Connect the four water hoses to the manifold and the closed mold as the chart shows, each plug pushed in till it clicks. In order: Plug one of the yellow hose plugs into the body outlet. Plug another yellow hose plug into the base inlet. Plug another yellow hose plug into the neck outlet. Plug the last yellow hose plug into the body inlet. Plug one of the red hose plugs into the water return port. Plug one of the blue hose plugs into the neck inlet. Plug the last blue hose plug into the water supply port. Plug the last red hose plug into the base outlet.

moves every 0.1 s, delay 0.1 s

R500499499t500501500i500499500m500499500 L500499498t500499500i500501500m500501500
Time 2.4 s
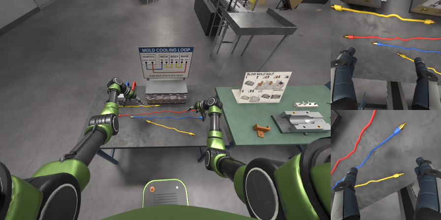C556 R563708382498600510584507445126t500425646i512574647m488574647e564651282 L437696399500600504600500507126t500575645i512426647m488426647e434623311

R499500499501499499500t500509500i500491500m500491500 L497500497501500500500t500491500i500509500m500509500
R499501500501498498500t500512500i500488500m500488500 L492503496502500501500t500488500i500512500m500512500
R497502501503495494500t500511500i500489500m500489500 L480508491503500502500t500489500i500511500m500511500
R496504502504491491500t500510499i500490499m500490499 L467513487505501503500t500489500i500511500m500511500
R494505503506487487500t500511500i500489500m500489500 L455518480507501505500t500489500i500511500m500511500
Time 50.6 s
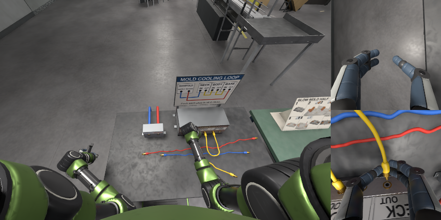C556 R552729339494599508400495492011t500486644i512514647m488514646e557658250 L373710305450575544582558495030t500524645i512477647m488477647e458657233

hold
hold
R500499502
R500499505
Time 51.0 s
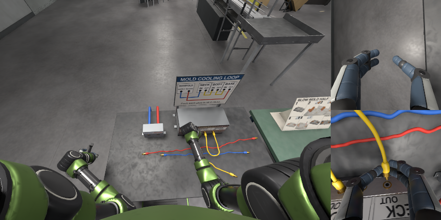C556 R552729339494599508400495492011t500486644i512514647m488514646e557658250 L373710305450575544582558495030t500524645i512477647m488477647e458657233

R500499509
R500499511501501500500
R500499510
R500499509
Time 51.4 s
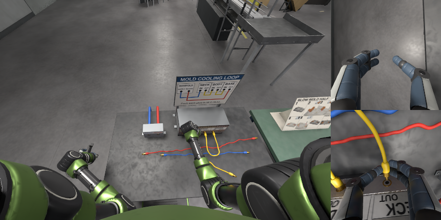C556 R552729342494599509400495492011t500486644i512514647m488514646e557658252 L373710305450575544582558495030t500524645i512477647m488477647e458657234

R500499507
R500499508
R500499508
R500499510
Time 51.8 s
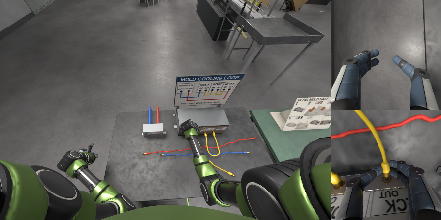C556 R552729344494599509400495493011t500486644i512514647m488514646e556658255 L373710305450575544582558495030t500524645i512477647m488477647e458657233

R500499512
R499499515t500527486m500473485
R499499516
R499498517
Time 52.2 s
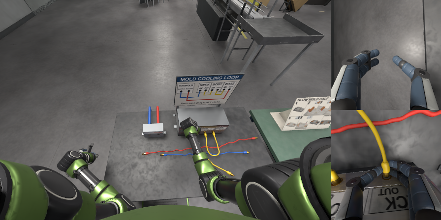C556 R552729348494599508400495493011t500486644i512514647m488514646e556657259 L373710306450575544582558495030t500524645i512477647m488477647e458657234

Rt500530483i500474487m500476488
hold
R500499506
R500499501
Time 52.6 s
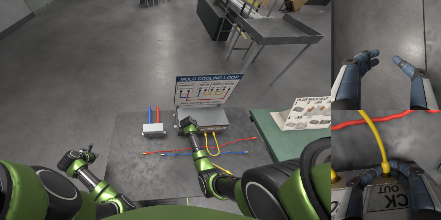C556 R552729350494600508400495493011t500486644i512514647m488514646e555657262 L373710306450575544582558495030t500524645i512477647m488477647e458657235

R500499498
R500499495
hold
R500499496
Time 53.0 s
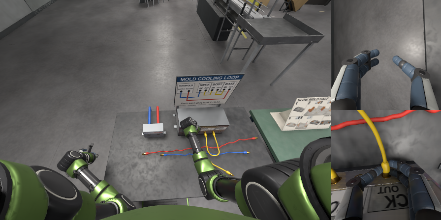C556 R552729348494599509400495493011t500486644i512514647m488514646e555657259 L373710305450575544582558495030t500524645i512477647m488477647e458657233

hold
hold
R500499498t500516493i500486495m500487495
R500499500t500500499i500499500m500499500
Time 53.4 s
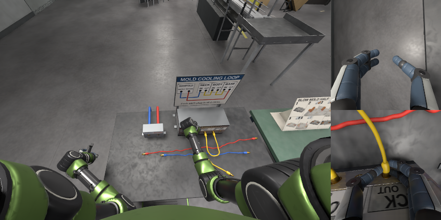C556 R552729348494599510400495493011t500486644i512514647m488514646e556657258 L373710305450575544582558495030t500524645i512477647m488477647e458657233

Rt500499500i500501500m500501500
Rt500498500i500503500m500503500
Rt500497500i500504500m500504500
Rt500494500i500508499m500508499
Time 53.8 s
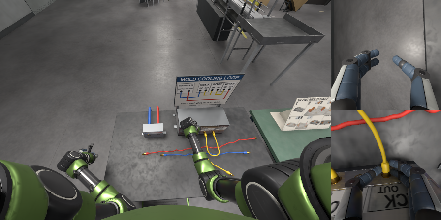C556 R552729348494599509400495493017t500483644i512516647m488516647e556657259 L373710305450575544582558495030t500524645i512477647m488477647e458657233

Rt500492501i500506500m500506500
Rt500496501
Rt500498501
Ri500501500
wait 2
R501494497
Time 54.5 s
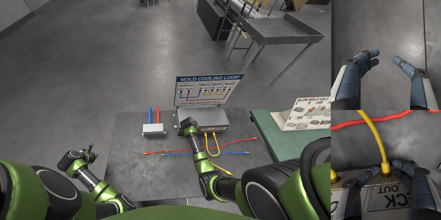C556 R552729348494599509400495493030t500476645i512523647m488522647e556657259 L373710305450575544582558495030t500524645i512477647m488477647e458657233

R500486494
R496477485501504500500
R491473477503509501500
R487476472504515503500
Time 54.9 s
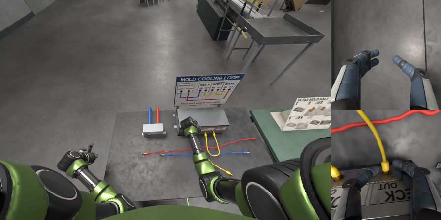C556 R551724346494599510400495495030t500476645i512523647m488522647e556658254 L373710305450575544582558495030t500524645i512477647m488477647e458657233

R487482473506520505500
R487489476506522507500
R489493478506523508500
R489495480505522510500
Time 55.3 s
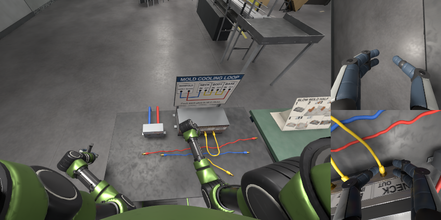C556 R547719338492598518402489516030t500476645i512523647m488522647e558658247 L373710305450575544582558495030t500524645i512477647m488477647e458657234

R489496481504522512500
R489497480504521514500
R489497481503521515500
R490497480502520516500
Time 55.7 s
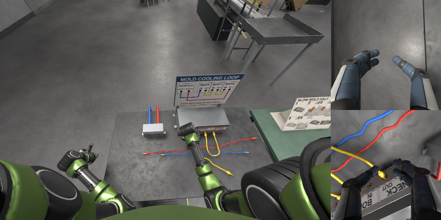C556 R543718332485595526411475538030t500476645i512523647m488522647e560658240 L373710305450575544582558495030t500524645i512477647m488477647e458657233

R489497481501519517500
R490497481500518518500
R489498481499518519500
R490498481498517520500
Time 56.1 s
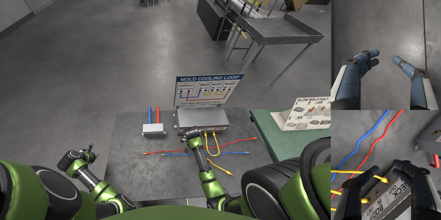C556 R540717327475592531425461554030t500476645i512523647m488522647e561657235 L373710305450575544582558495030t500524645i512477647m488477647e458657234

R489498481497517520500
R490498482496516520500
R489498482495516519500
R490498482493515519500
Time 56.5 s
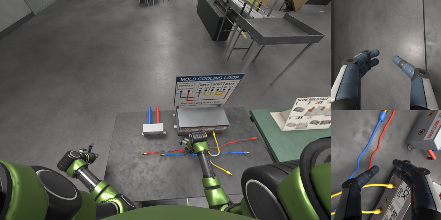C556 R536716321462586534447449568030t500476645i512523647m488522647e561656229 L373710305450575544582558495030t500524645i512477647m488477647e458657234

R489498482492515519500
R490498482491516519500
R489498482491516518500
R489498482490516517500
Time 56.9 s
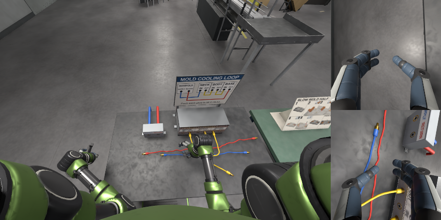C556 R532715315449579535474447581030t500476645i512523647m488522647e558654223 L373710305450575544582558495030t500524645i512477647m488477647e458657234

R489498481489516516500
R489498481489517515500
R489497482488518514500
R488497482488519513500
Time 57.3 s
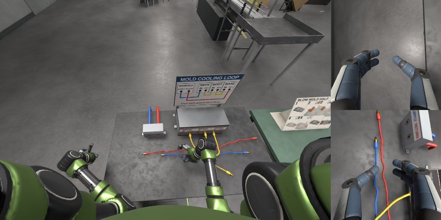C556 R528715310443574536496454589030t500476645i512523647m488522647e557654220 L373710305450575544582558495030t500524645i512477647m488477647e458657234

R488497482488519511500
R488497481488520509500
R488497481488520508500
R487497480488521506500
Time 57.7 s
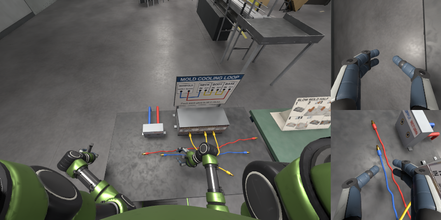C556 R525714304442572539521467592030t500476645i512523647m488522647e556652214 L373710305450575544582558495030t500524645i512477647m488477647e458657234

R487497480489522505500
R485497477490522503500
R483497475492521501500
R484497475494516500500
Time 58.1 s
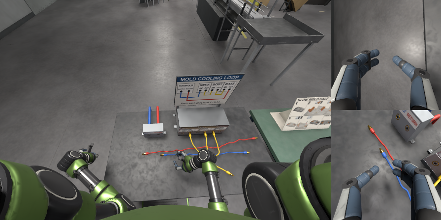C556 R520713298448574543544481588030t500476645i512523647m488522647e558648206 L373710305450575544582558495030t500524645i512477647m488477647e458657234

R487497479497510500500
R492497486
hold
hold
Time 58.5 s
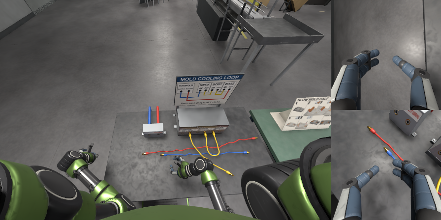C556 R516712291455577546556485581030t500476645i512523647m488522647e568643199 L373710306450575544582558495030t500524645i512477647m488477647e458657234

R499500500500500500500
R500500500
hold
hold
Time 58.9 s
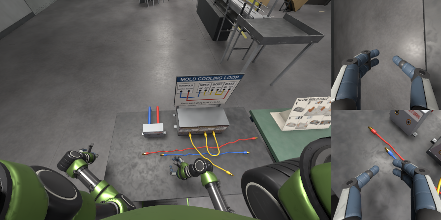C556 R516712290455577546557485581030t500476645i512523647m488522647e569643199 L373710305450575544582558495030t500524645i512477647m488477647e458657234

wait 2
B499495500
B498487500
B497476500
B495467500
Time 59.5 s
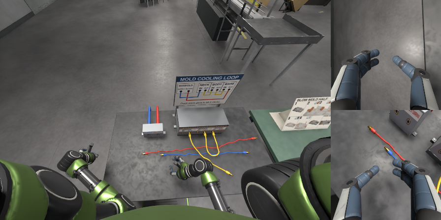C556 R517712290455577546557485581030t500476645i512523647m488522647e573643198 L374710305450575544582557495030t500524645i512477647m488477647e462657234

B493458500
B492450501
B492443501
B491438501
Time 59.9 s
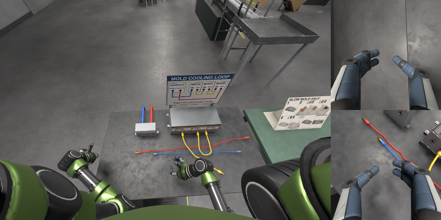C556 R516712290455577546557485581030t500476645i512523647m488522647e570643198 L374710305450575544582557495030t500524645i512477647m488477647e459657233

B490434500
B489431500
B489430500
B490431501
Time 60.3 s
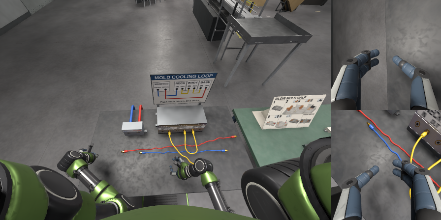C556 R516712290455577546557485581030t500476645i512523647m488522647e570643198 L373710305450575544582557495030t500524645i512477647m488477647e459657234

B490433501
B490436501
B491440500
B492446500
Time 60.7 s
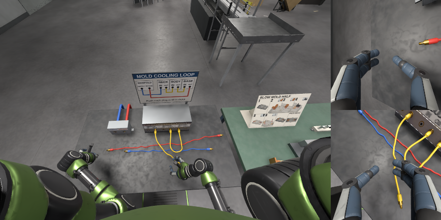C556 R515712290455577546557485581030t500476645i512523647m488522647e568643199 L373709305450575544582558495030t500524645i512477647m488477647e457657234

B493454500
B494462501
B496471500
B497481500
